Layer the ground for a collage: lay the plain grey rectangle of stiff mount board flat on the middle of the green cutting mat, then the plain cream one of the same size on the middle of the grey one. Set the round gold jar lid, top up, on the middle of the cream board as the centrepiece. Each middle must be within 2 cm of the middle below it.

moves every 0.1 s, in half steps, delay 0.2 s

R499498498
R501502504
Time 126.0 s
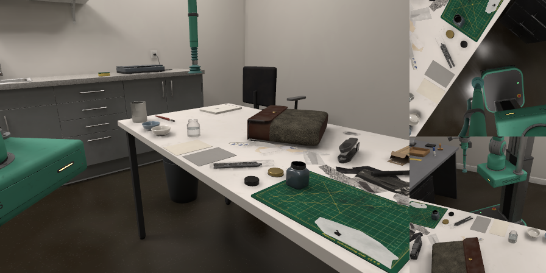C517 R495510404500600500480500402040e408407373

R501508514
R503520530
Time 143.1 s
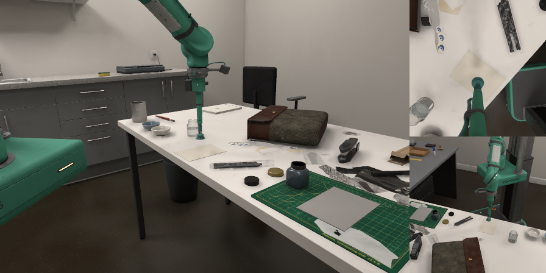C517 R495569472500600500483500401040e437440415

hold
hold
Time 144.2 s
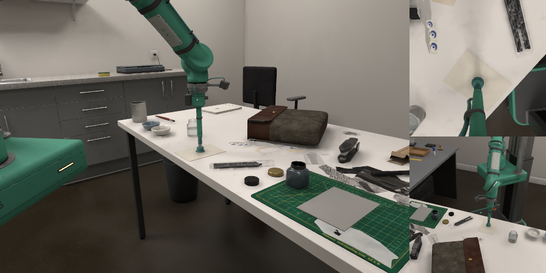C517 R494582472500600500483500401040e440446418

hold
hold
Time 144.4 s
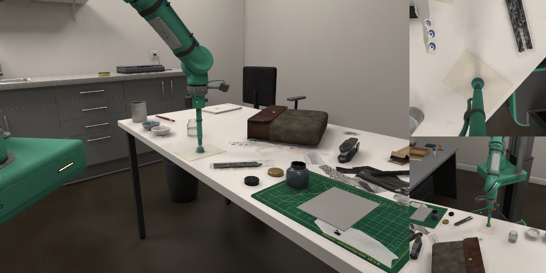C517 R495583472500600500483500401000e441447418

R500486500
R502468499
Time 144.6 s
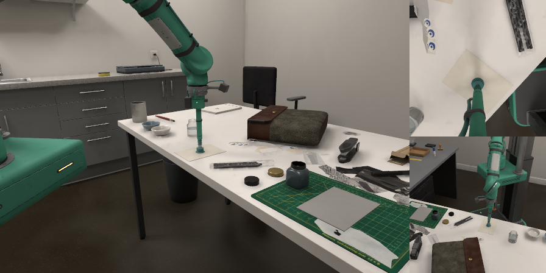C517 R494583472500600500483500401000e441447419

R505446494
R512432486
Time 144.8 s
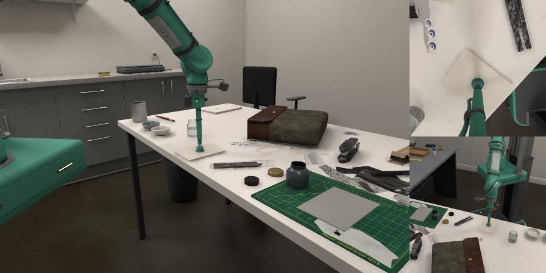C517 R494580472500600500483500401000e440445418

R527422469
R541422451
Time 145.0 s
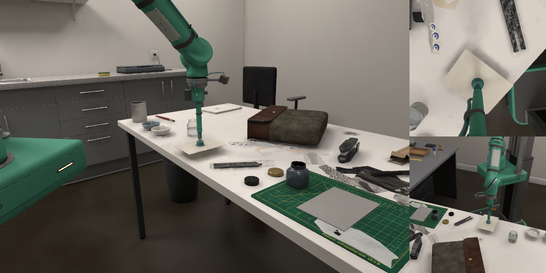C517 R495575471501600500483500401000e439443417

R553438434
R561456425498498501500
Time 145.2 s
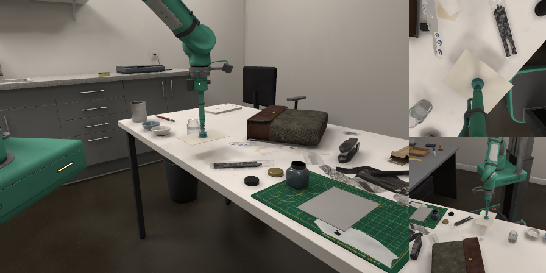C517 R498566467501600501483501401000e438439413

R566472419
R569482419
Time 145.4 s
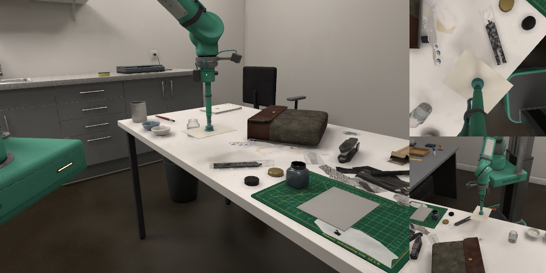C517 R504560459500600501484501401000e439435408

R569492416
R569498416
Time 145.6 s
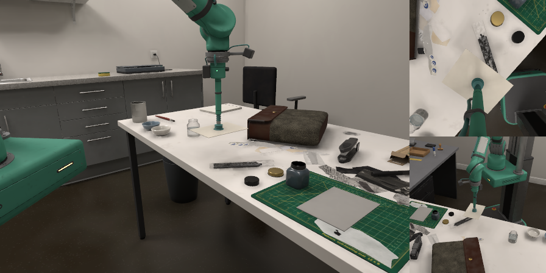C517 R512557450500600501484500401000e441434404

R569500416499498498500
R569500416
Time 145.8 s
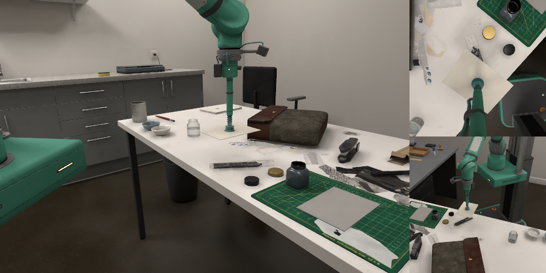C517 R521557438499600500484500401000e447435398

R569498416
R569500416
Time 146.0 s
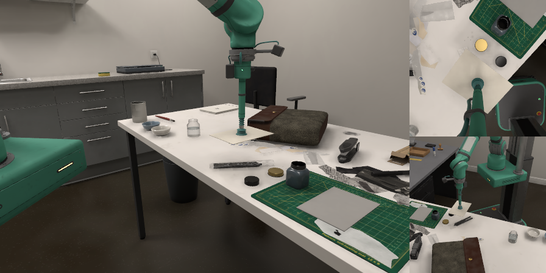C517 R529557429500600500485500401000e451437394

R569500416
R569500416499498498500
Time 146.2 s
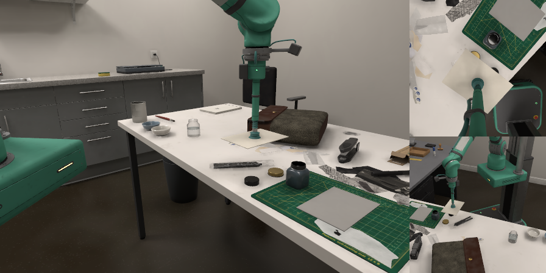C517 R536557420500600500485500401000e455439390

R569500416
R569502416
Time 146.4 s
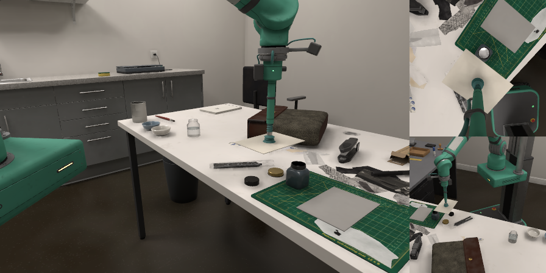C517 R544557410500600500486500401000e459442386

R569508416
R568514418499498498500
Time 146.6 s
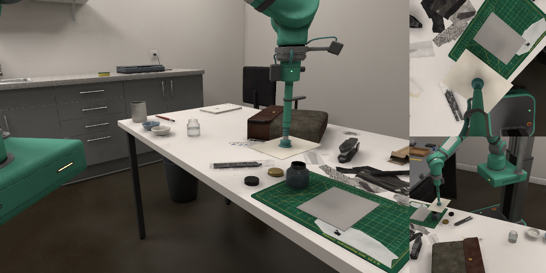C517 R551557401500600500486500401000e464446382

R564524423
R559532429
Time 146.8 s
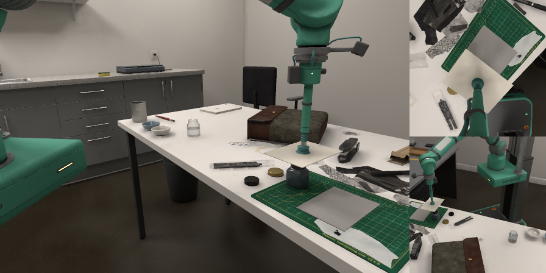C517 R559558392500600500486500401000e469452378

R545540447
R530544464
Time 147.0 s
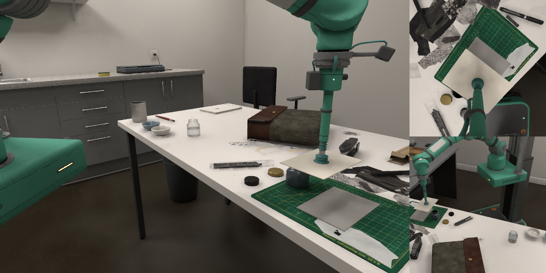C517 R565562384499600500487500401000e474459374

R517538482499498498500
R508528491
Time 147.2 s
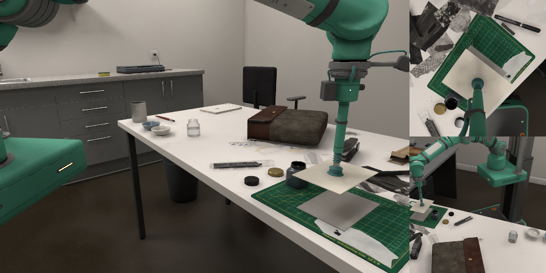C517 R569567380500600500487500401000e477464372

R503514498
hold
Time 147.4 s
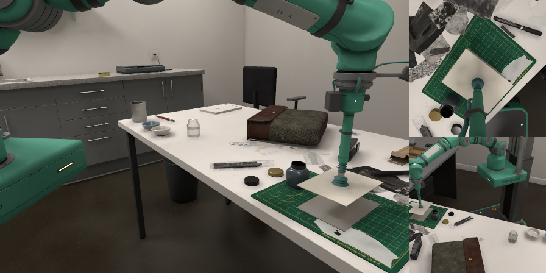C517 R570570378500600499488499401000e478467372

hold
hold
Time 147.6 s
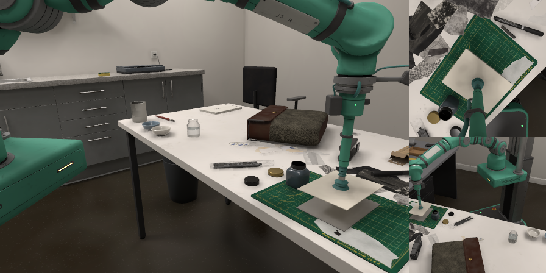C517 R570571378500600499487499401000e478467372

hold
R501500502
R501502502
hold
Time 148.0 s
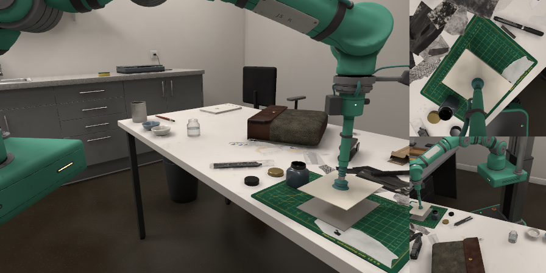C517 R570571378500600499487499401000e478467372

hold
hold
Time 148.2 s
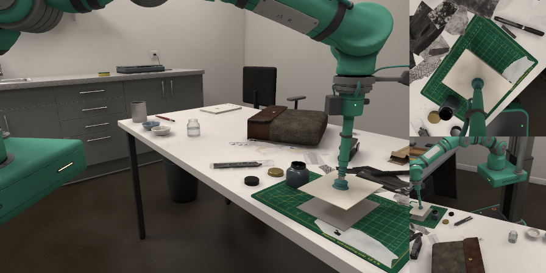C517 R570571379500600499487499401000e478467372

R502510499
R502522499
R502532499
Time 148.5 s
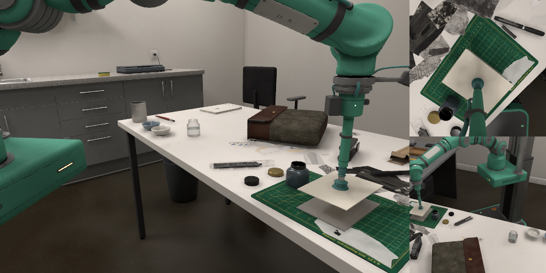C517 R570571379500600499487499401000e478467372

R502534499
R502532499
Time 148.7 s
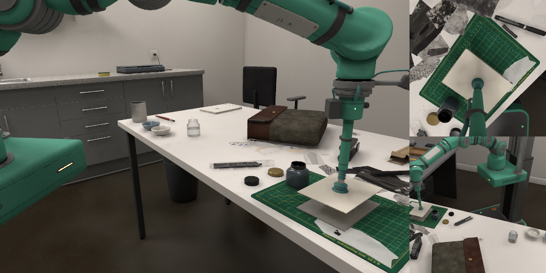C517 R570575379500600499487499401000e479469372

R502528499
R500520500
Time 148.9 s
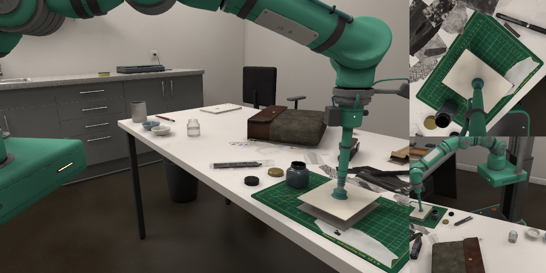C517 R570578379500600499487499401000e479471372

R500512500502500499530
hold
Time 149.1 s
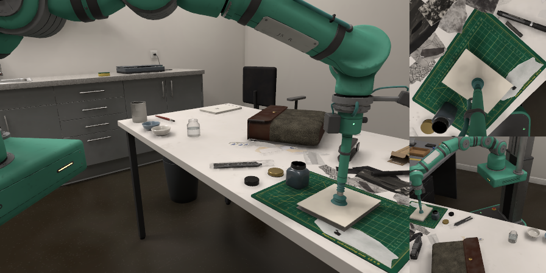C517 R570581379500600499488499401000e480472372

R502504499
hold
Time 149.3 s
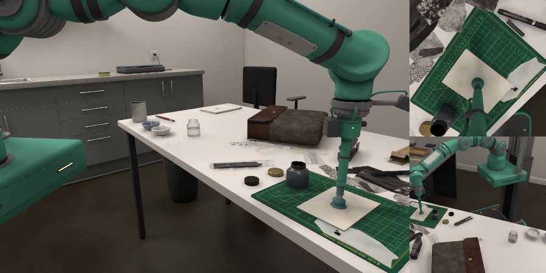C517 R570582379501600500488500401000e480472372

hold
R497498500
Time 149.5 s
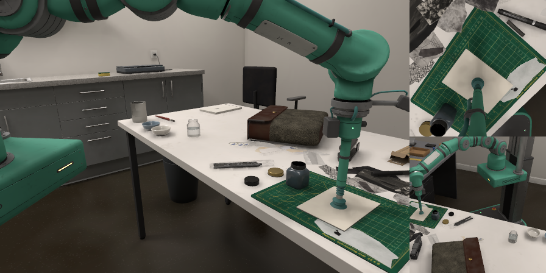C517 R570583379500600500488500401040e480473372

hold
hold
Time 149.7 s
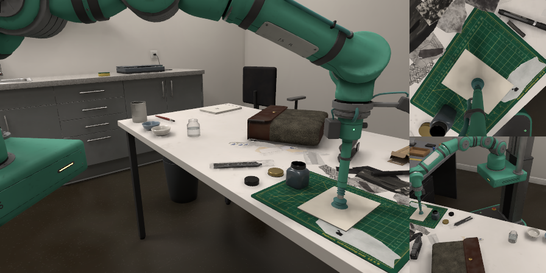C517 R570583379500600500488500401040e480473372

R497486500
R497470500
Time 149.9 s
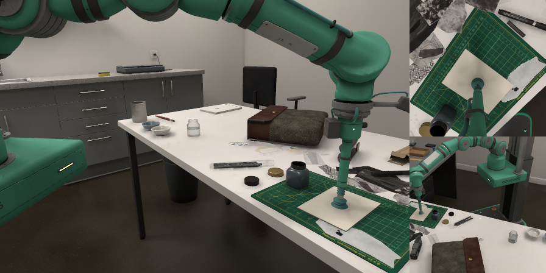C517 R570582379501600500488500401040e480473372

R495450504
R491434512
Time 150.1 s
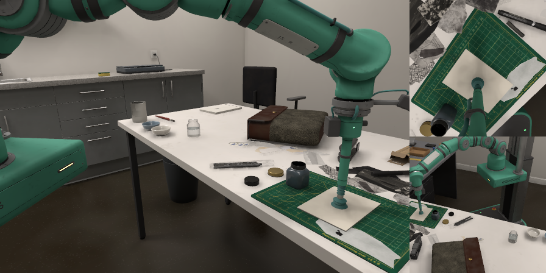C517 R570580379500600500487500401040e479471372

R482422532
R471424550
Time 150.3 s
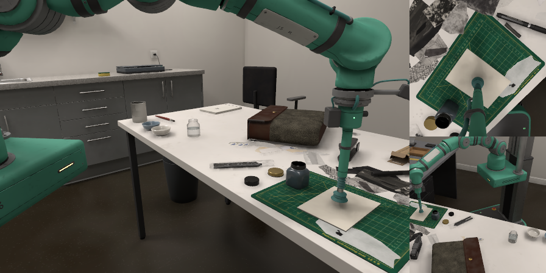C517 R570573380501600500488500401040e478466372

R461442570
R455464583
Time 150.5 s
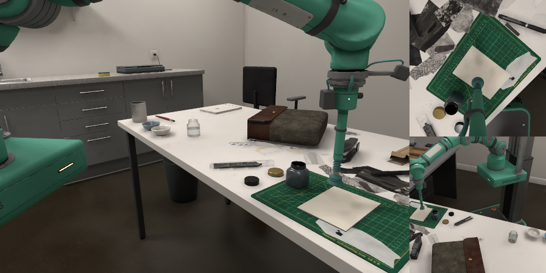C517 R567565386501600500488500401040e474460375

R451482588
R451492591
